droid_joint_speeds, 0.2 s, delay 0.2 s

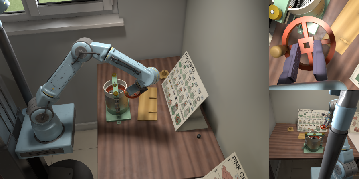R joints -16 38 -32 87 5 111 -5, 556 57 249, -32 48 -82, 83 56 0, 23. Torso joints 515. Camera 468 -950 1153, 6 74 -67, 99 -12 -4

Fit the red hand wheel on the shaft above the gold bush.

[-0.27, -0.18, 0.44, 0.10, -0.66, 0.13, -0.54, 1.00, 0.000]
